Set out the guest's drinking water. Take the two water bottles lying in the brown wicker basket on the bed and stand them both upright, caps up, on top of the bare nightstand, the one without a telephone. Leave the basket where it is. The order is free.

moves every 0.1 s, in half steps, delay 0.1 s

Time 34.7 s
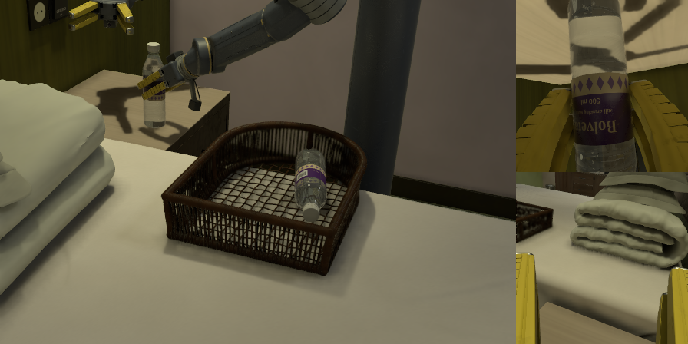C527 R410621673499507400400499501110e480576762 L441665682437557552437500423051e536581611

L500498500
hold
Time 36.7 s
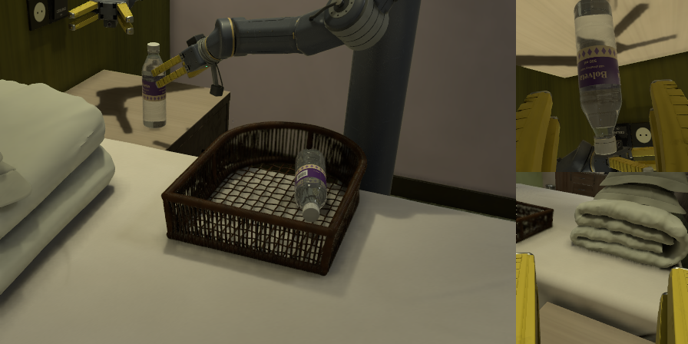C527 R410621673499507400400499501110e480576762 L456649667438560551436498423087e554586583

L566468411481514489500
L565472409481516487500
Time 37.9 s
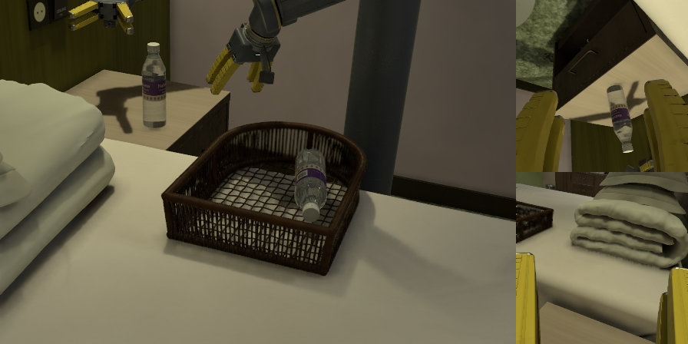C527 R410621673499507400400499501110e480576762 L498633605471587541411492455079e566534527

L561478402490526494500
L561476402490526494500
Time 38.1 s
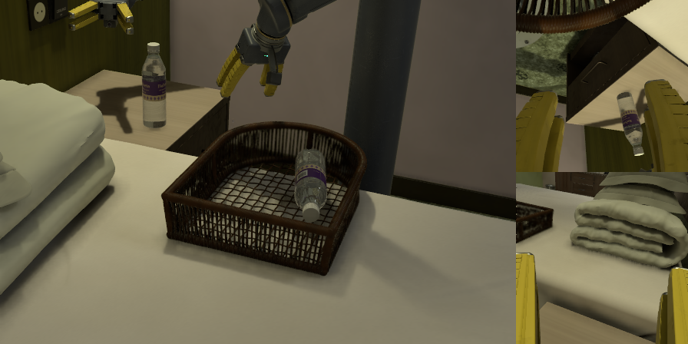C527 R410621673499507400400499501110e480576762 L504630596477589540407492464079e570526523

L563478401489528496500
L562480403490530498500
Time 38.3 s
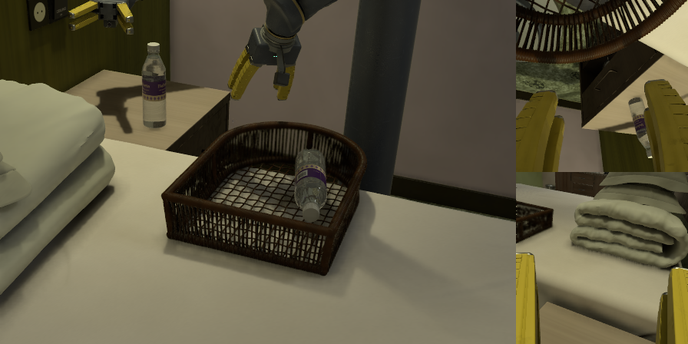C527 R410621673499507400400499501110e480576762 L511628585482590539404492473079e577520519

L564486403492530497500
L564492403492528497500
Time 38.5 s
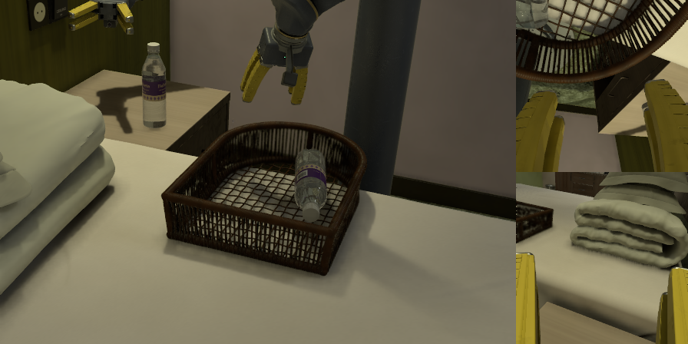C527 R410621673499507400400499501110e480576762 L517626575486592538402491484079e584517517

L563506405493526499500
L561520411494524501500e556494491
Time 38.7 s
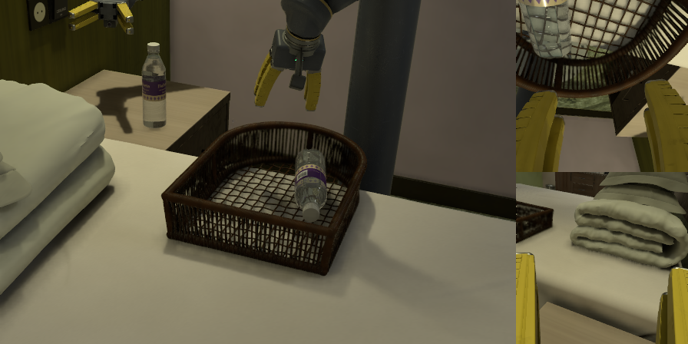C527 R410621673499507400400499501110e480576762 L522625568489592537401492491079e588516516

L553536426494518501500
L542546444496512500500
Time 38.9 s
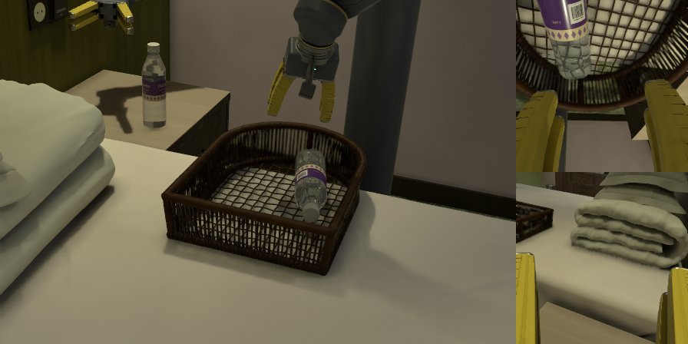C527 R410621673499507400400499501110e480576762 L529627558492593536400491500079e595515515

L529548464
L517540476
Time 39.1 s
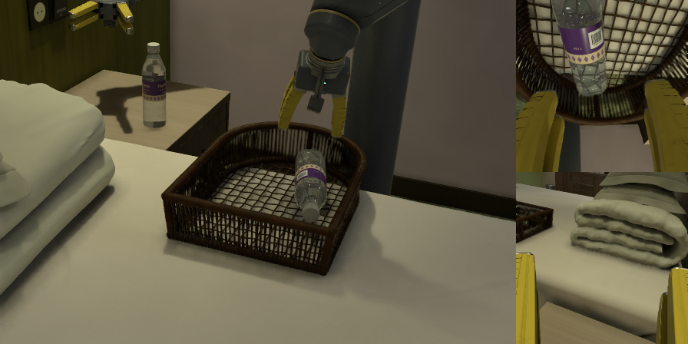C527 R410621673499507400400499501110e480576762 L534633551494594535401491506079e598518515

L508522489
hold
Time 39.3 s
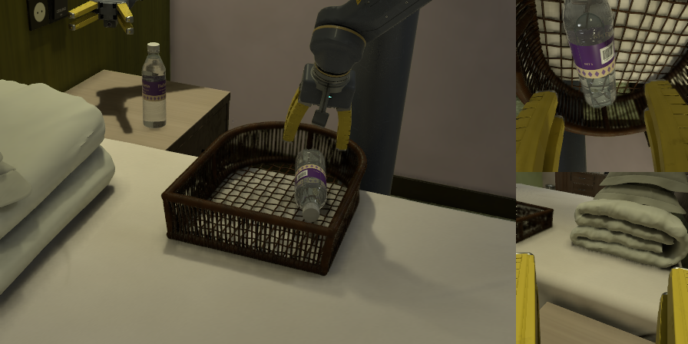C527 R410621673499507400400499501110e480576762 L536637549494594535401491506079e599520515

hold
L500500500
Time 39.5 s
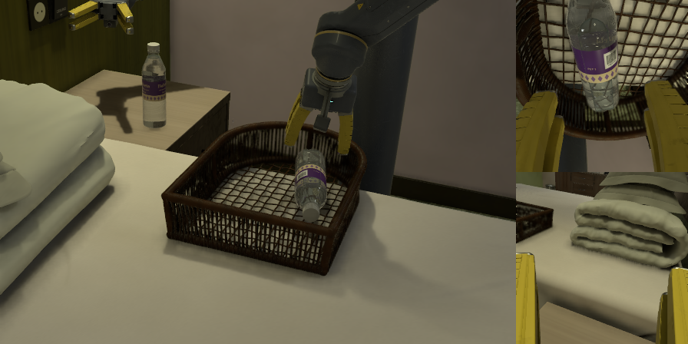C527 R410621673499507400400499501110e480576762 L536637549494594535401491506079e599520515

L500504500500500500493
L500524504
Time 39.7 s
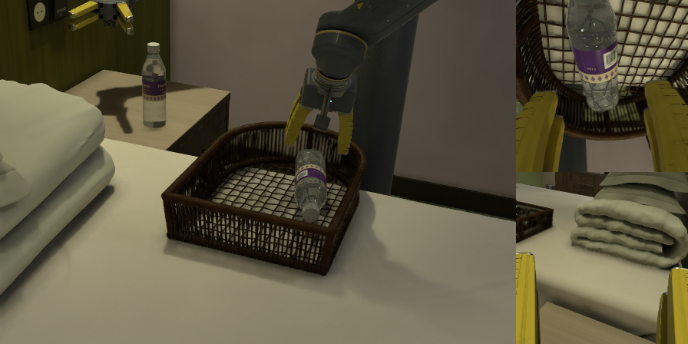C527 R410621673499507400400499501110e480576762 L536637549494594534401491506079e598520515

L500546509
L500564513
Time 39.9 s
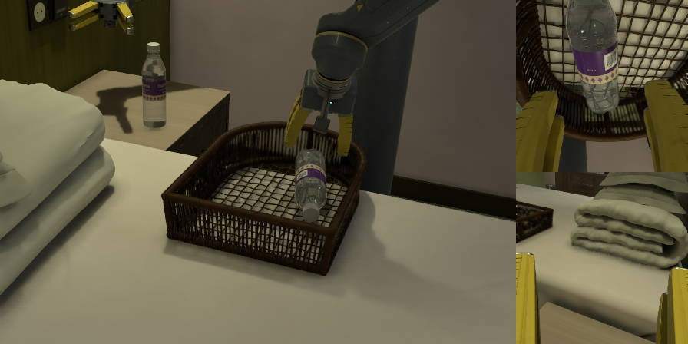C527 R410621673499507400400499501110e480576762 L536640550494594535401492506078e597523516

L498572514e470546517
L498574514e468546517
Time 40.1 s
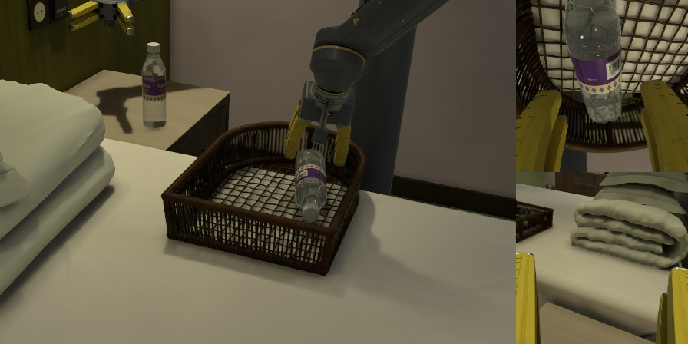C527 R410621673499507400400499501110e480576762 L536647551494594535401492506073e594528518

L499568512
L500552509
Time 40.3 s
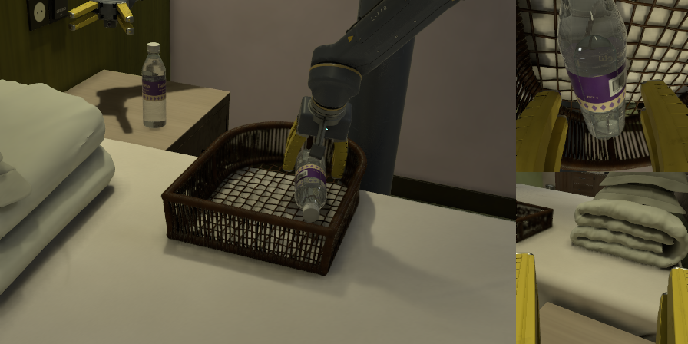C527 R410621673499507400400499501110e480576762 L536655553494594535401492506073e591533520

L499536507
L499518503
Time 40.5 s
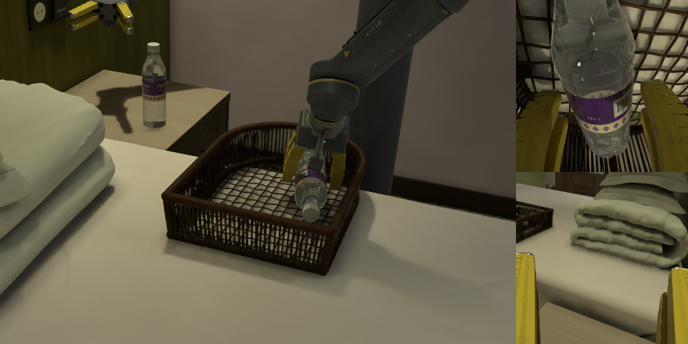C527 R410621673499507400400499501110e480576762 L536660553494594535401492506073e590537521

hold
hold
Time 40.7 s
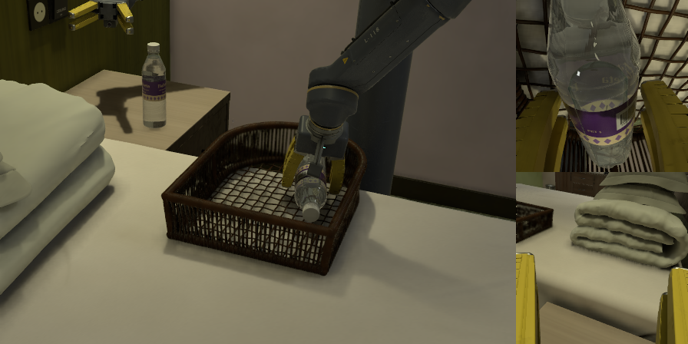C527 R410621673499507400400499501110e480576762 L536661554494594535401492506073e589537521

L500500500500500500466
hold
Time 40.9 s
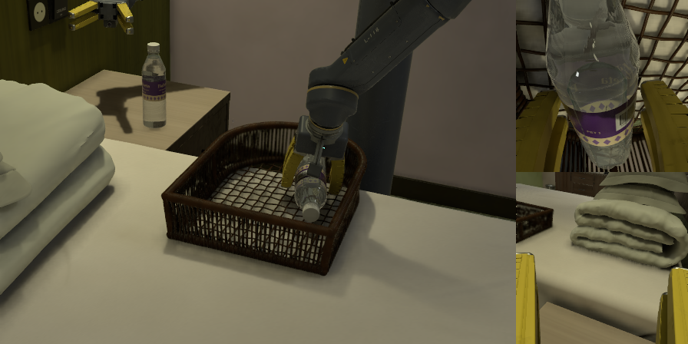C527 R410621673499507400400499501110e480576762 L535661554494594535401491506073e589537521

hold
hold
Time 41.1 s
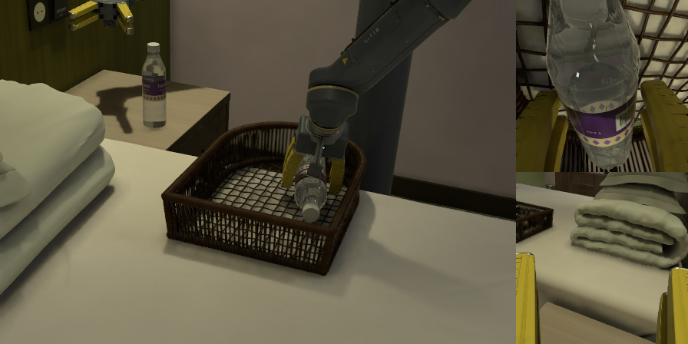C527 R410621673499507400400499501110e480576762 L535661554494594535401492506068e589537521

hold
hold
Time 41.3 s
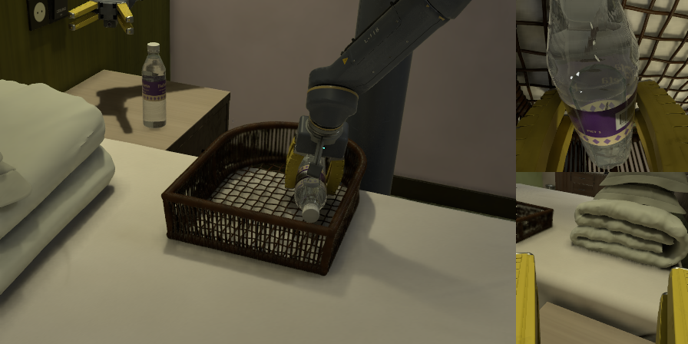C527 R410621673499507400400499501110e480576762 L535661554494594535401492506059e590537521

hold
hold
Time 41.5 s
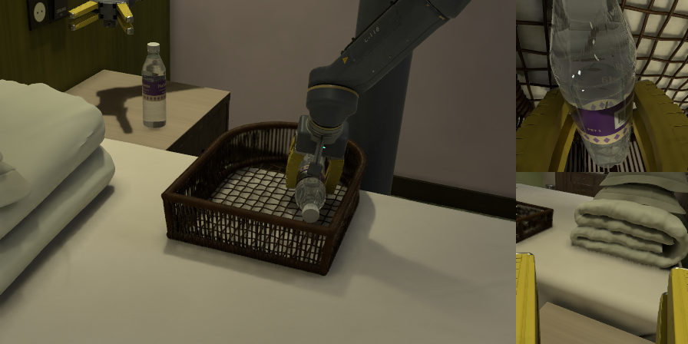C527 R410621673499507400400499501110e480576762 L535661554494594535401492506054e590537521

hold
hold
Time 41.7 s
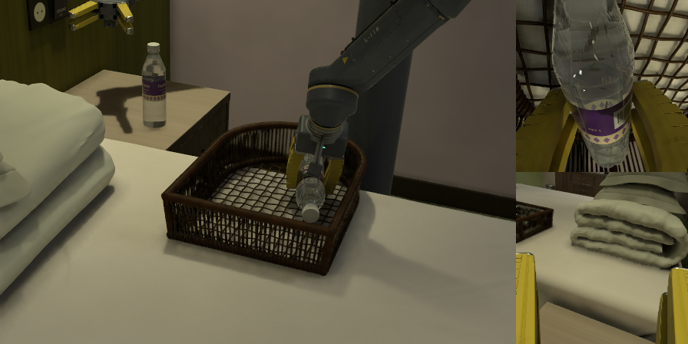C527 R410621673499507400400499501110e480576762 L535661554494594535401492506052e590537521

L501478502
L501452502
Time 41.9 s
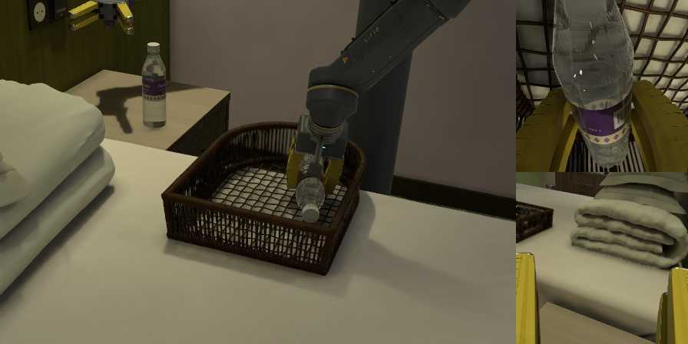C527 R410621673499507400400499501110e480576762 L536661554494594535401492506051e590536521

L497420499e517440476
L495400503500500500500e519430475
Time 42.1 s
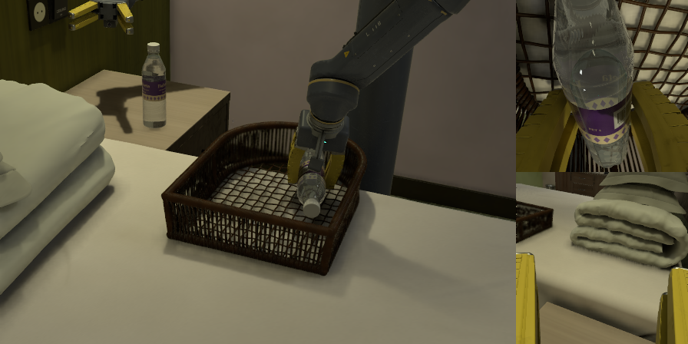C527 R410621673499507400400499501110e480576762 L536655554494594534401491506051e592530519

L477396516497502504500e510432480
L460404532494506510500e497444488
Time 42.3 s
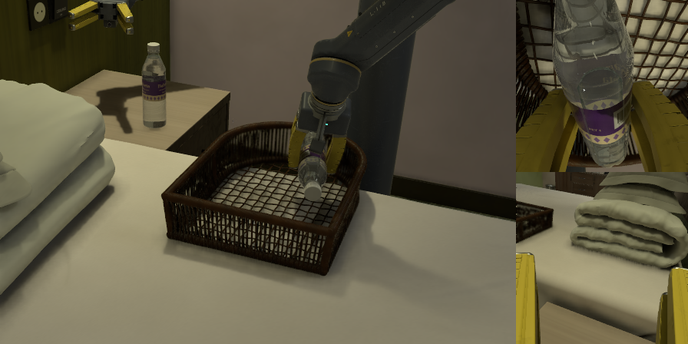C527 R410621673499507400400499501110e480576762 L535644554493594534401491506051e594523516

L440422547490512516500e478460495
L427440555488516521500e462478500
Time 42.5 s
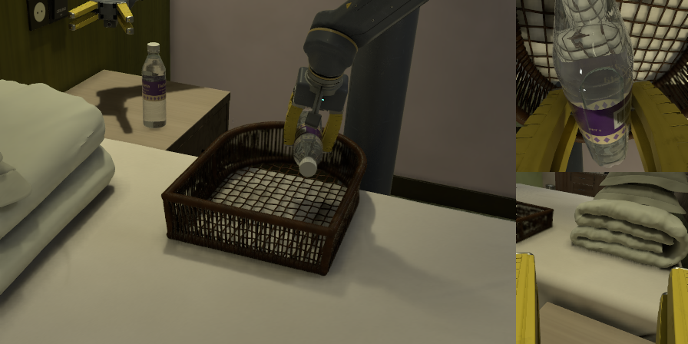C527 R410621673499507400400499501110e480576762 L531637557491594532401488508051e593520516

L419456561485516525500
L416466565483518528500
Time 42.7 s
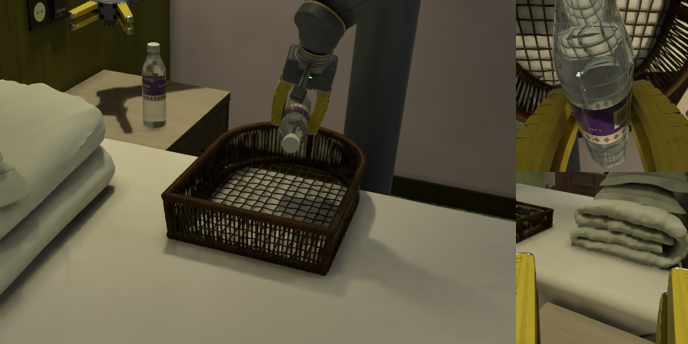C527 R410621673499507400400499501110e480576762 L524631563486595528403482514051e589518516

L417474567481518529500
L415482568480518527500
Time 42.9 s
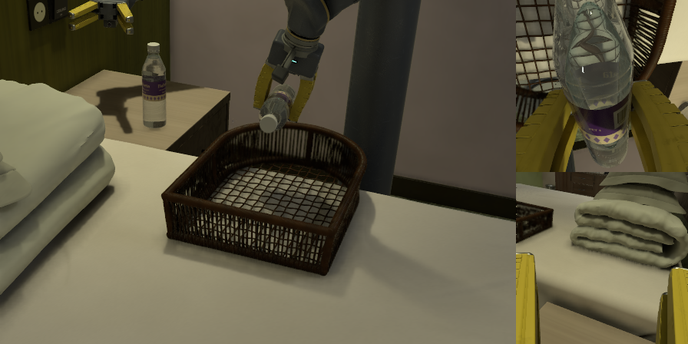C527 R410621673499507400400499501110e480576762 L513627571476595522407471524051e581520518

L414486566482518527500
L415490568480518527500
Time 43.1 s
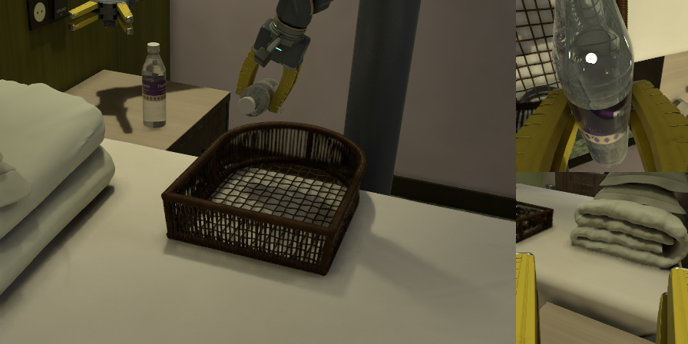C527 R410621673499507400400499501110e480576762 L506626576470594517411466530051e578522519

L419494566480518527500
L419498568477518526500
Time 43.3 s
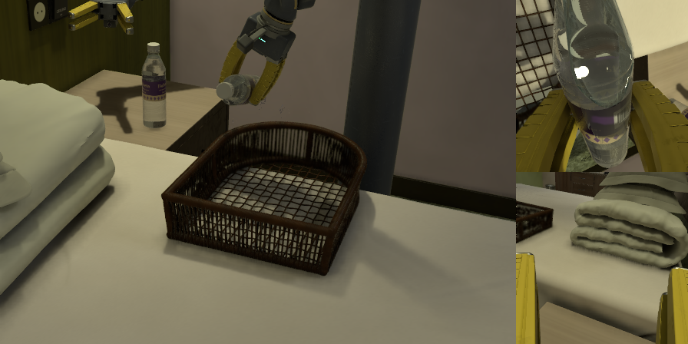C527 R410621673499507400400499501110e480576762 L495625585460591512418459540051e568529525

L421502567476518525500
L422504569476518525500
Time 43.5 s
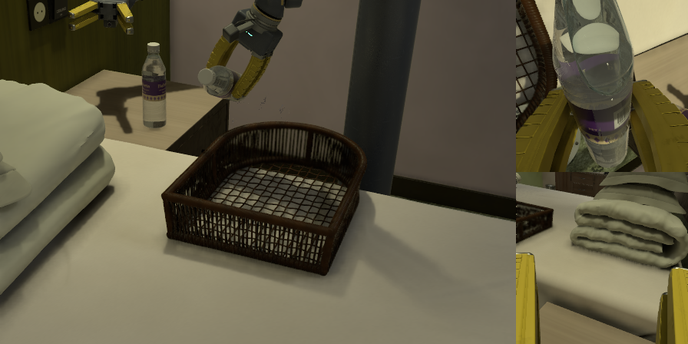C527 R410621673499507400400499501110e480576762 L489625590455589509423456547051e565532527

L424504568476520525500
L426504567476520523500
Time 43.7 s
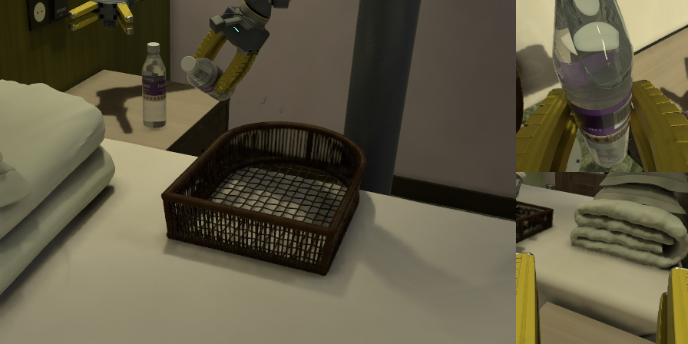C527 R410621673499507400400499501110e480576762 L478625599446584503433454558051e554540536

L429506565474518524500
L433506563473518522500
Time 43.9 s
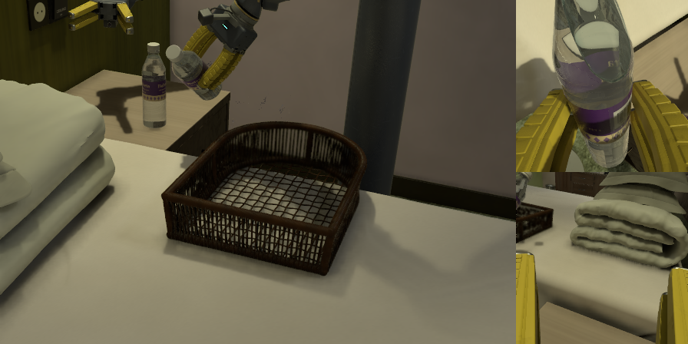C527 R410621673499507400400499501110e480576762 L470626606439579500441454566051e548544542

L435508563473520522500e444532567
L436506560475520521500
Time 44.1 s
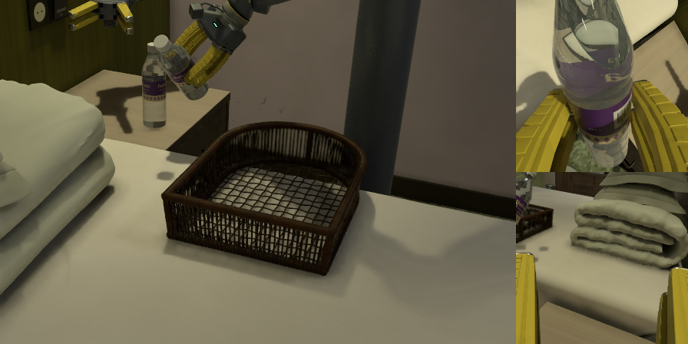C527 R410621673499507400400499501110e480577762 L463627613433574497449457574051e542548549

L442510559474520519500
L445514557472520520500
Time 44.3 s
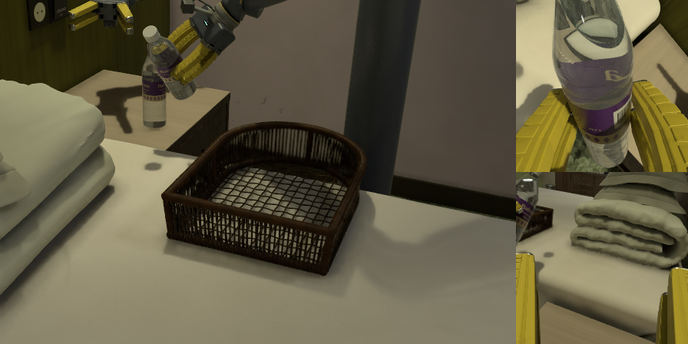C527 R410621673499507400400499501110e480576762 L457628620427568496458460581051e537550556

L446516555472520520500
L450520553474520519500e461522567
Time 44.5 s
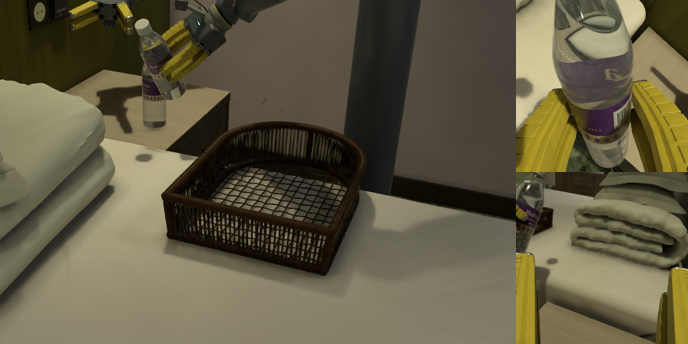C527 R410621673499507400400499501110e480576762 L452629624423564495464464586051e535552560

L453524549474520519500
L454528547474522519500
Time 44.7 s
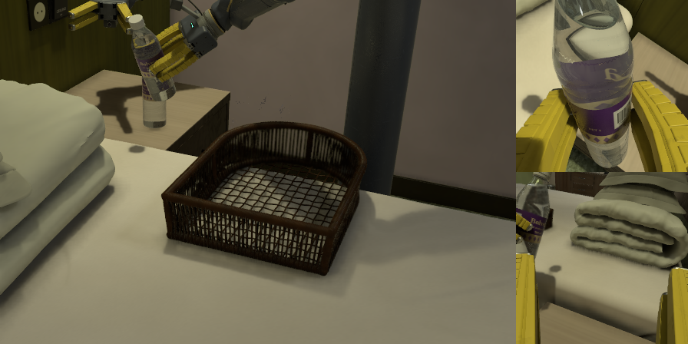C527 R410621673499507400400499501110e480576762 L445631631417556495475472593051e529555571

L458532542473522517500
L462538541473522517500
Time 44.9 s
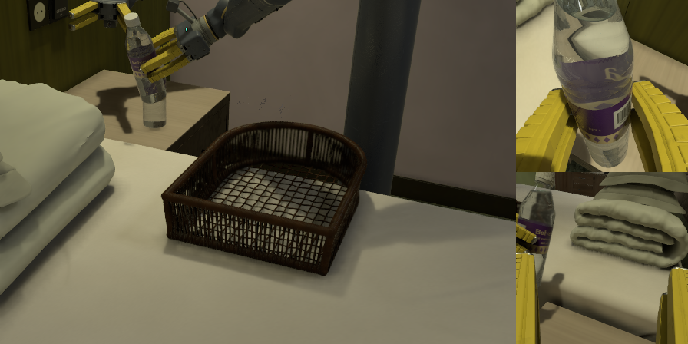C527 R410621673499507400400499501110e480576762 L440634636413550497485479597051e527558577

L462548541474522519500
L463560538476520518500
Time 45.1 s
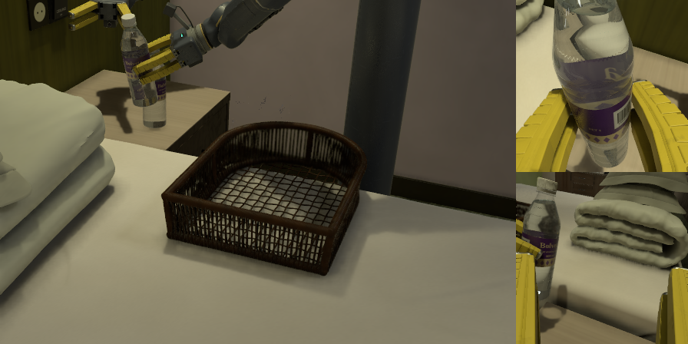C527 R410621673499507400400499501110e480576762 L436638641410543500494488599051e525561585

L465574534481516516500e511558592
L471584527486512511500e527570602
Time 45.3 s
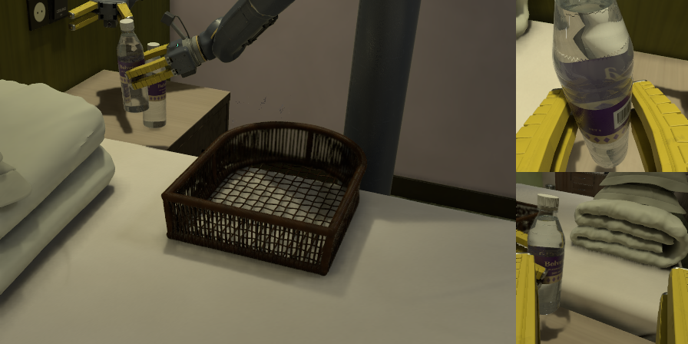C527 R410621673499507400400499501110e480576762 L433643644408538502500494600051e525564590

L482584518e534566599
L491574509e533554593
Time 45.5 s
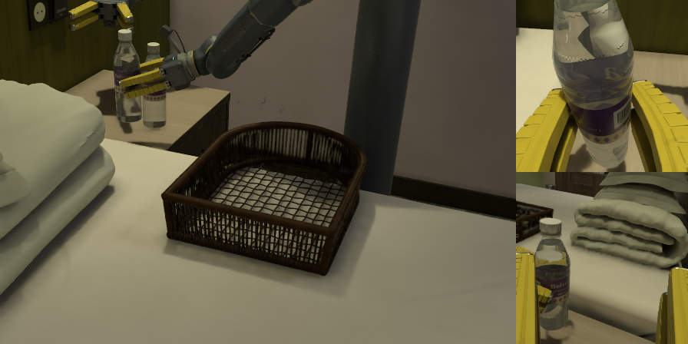C527 R410621673499507400400499501110e480576762 L429654648406534506506499600051e530574606

L496556502e527538576
L499542498e519526562
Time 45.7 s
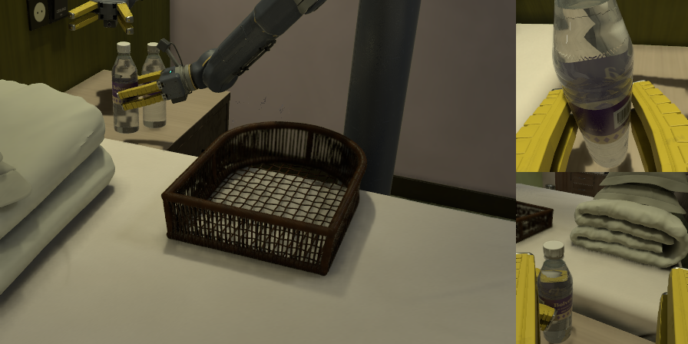C527 R410621673499507400400499501110e480576762 L428659649406533506506499600051e531577611

L500522496
hold
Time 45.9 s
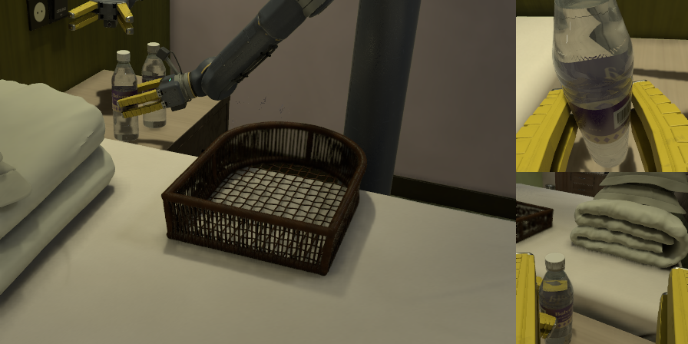C527 R410621673499507400400499501110e480576762 L428665649406534505506500600051e534580619

hold
hold
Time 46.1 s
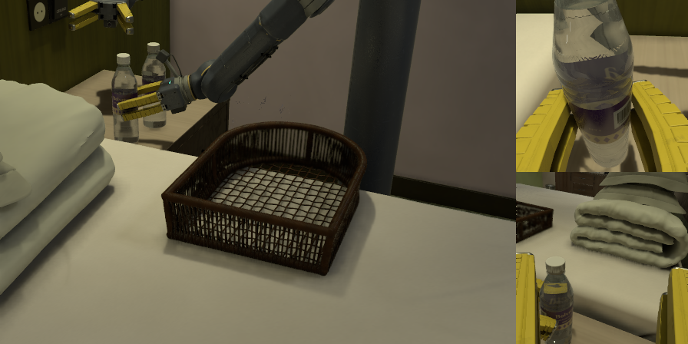C527 R410621673499507400400499501110e480576762 L428665649406534505505500600051e534580619

hold
hold
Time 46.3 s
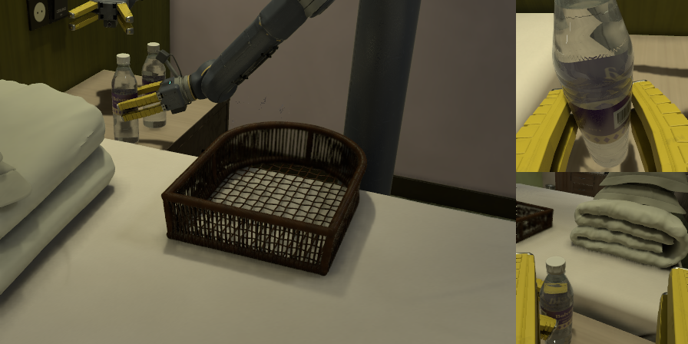C527 R410621673499507400400499501110e480576762 L428665649406534505505500600051e534580619

L500502500
L500506500
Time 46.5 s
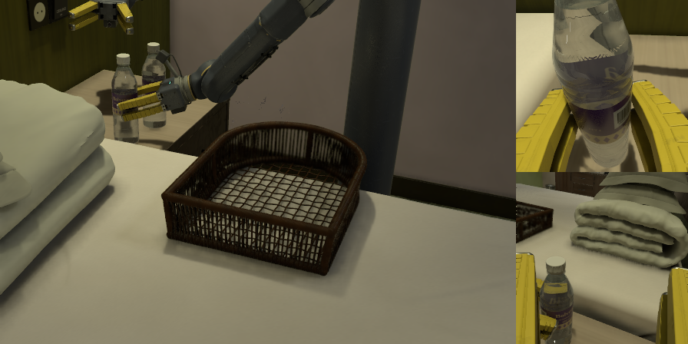C527 R410621673499507400400499501110e480576762 L428665649406534505505500600051e534580620

L501508502
L500506500
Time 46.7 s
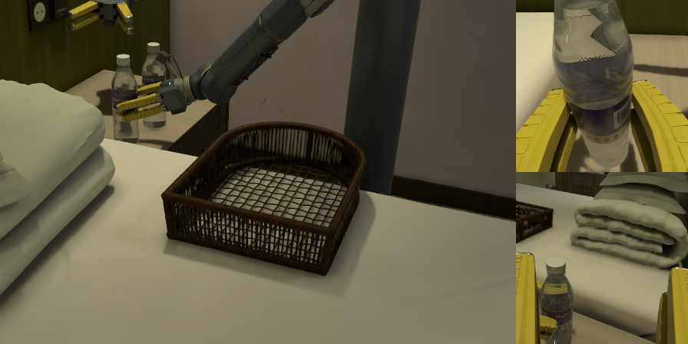C527 R410621673499507400400499501110e480576762 L428666649406534505505500600051e534580621

hold
hold
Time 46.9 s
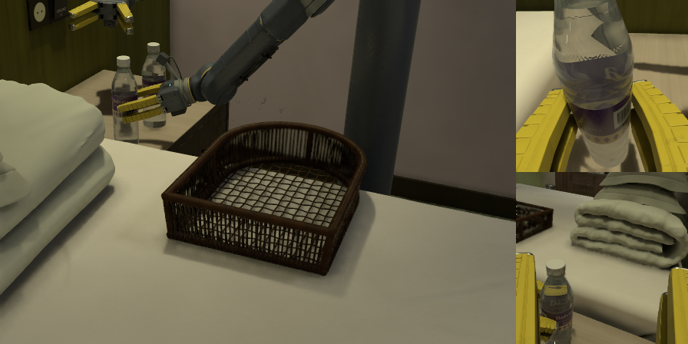C527 R410621673499507400400499501110e480576762 L428666649406534505505500600051e534581623

hold
L504500500
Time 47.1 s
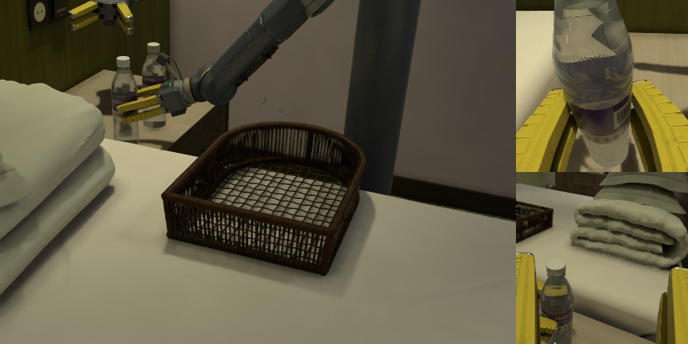C527 R410621673499507400400499501110e480576762 L428667649406534505505500600051e534581623

L508500498
L510500497
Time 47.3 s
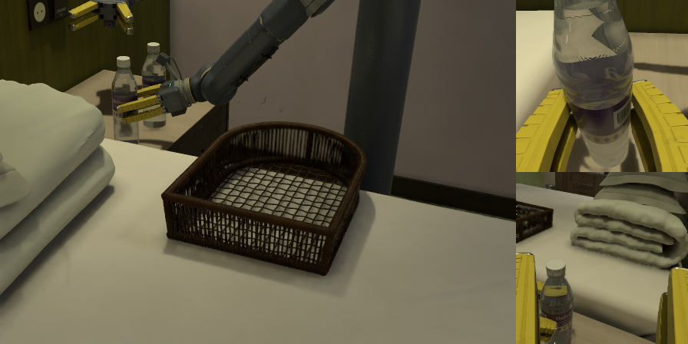C527 R410621673499507400400499501110e480576762 L428667649406534505505500600051e535581622

L511498499
L513498498
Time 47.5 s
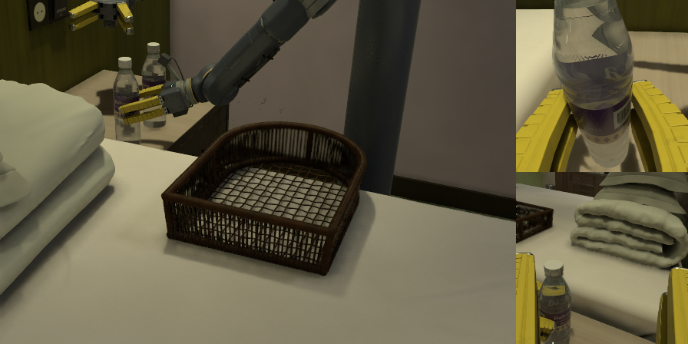C527 R410621673499507400400499501110e480576762 L429667649406534505505500600051e535581621

L513498498
L513498498
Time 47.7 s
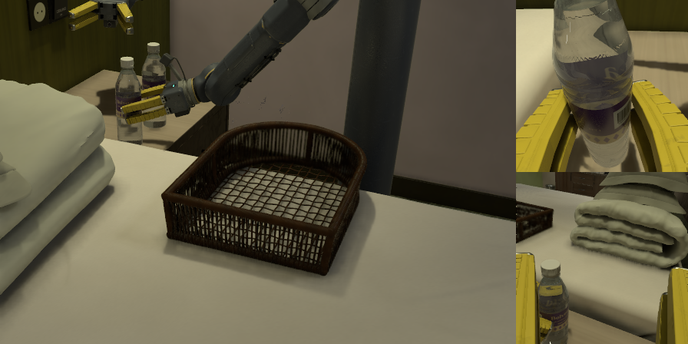C527 R410621673499507400400499501110e480576762 L431667649406534505505500600051e535581617

L510498497
L505504497
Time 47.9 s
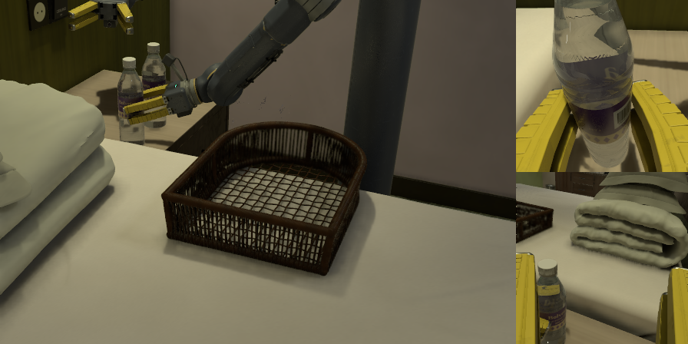C527 R410621673499507400400499501110e480576762 L432667649406534505505500600051e536582615

L501508502
L500510504
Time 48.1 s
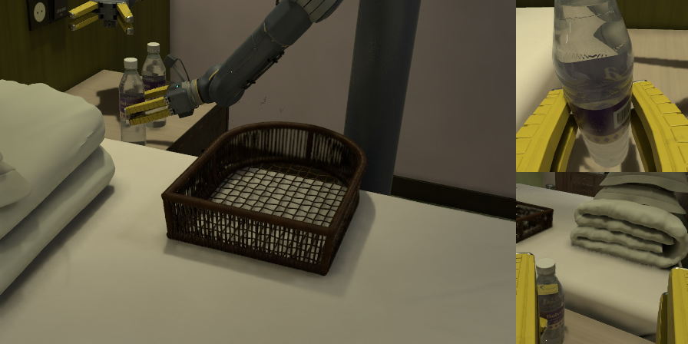C527 R410621673499507400400499501110e480576762 L432667648406534505505500600051e536582617

L500498500500500500500
hold
